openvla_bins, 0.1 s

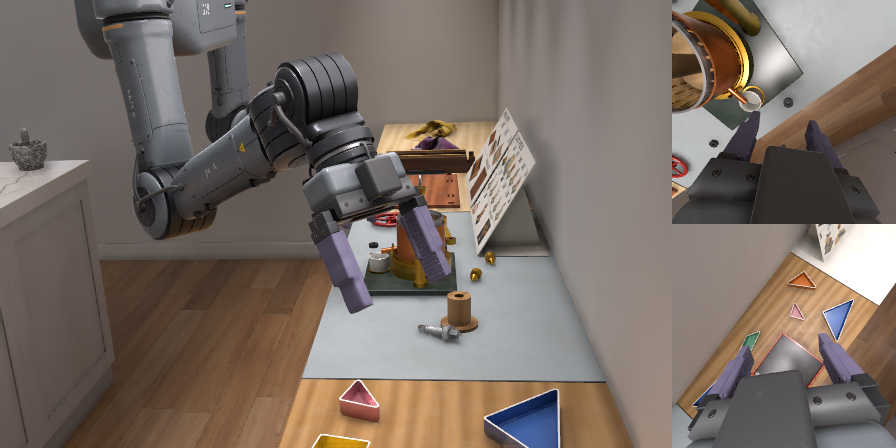R 60 56 741, 39 91 -15, -78 23 -59, 94. L 57 -9 1915, 5 95 30, -83 21 -51, 66. Base. Camera 758, -5 -95 -30

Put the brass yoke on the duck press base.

128 128 128 128 128 128 255 128 128 128 128 128 128 179 130 133 128
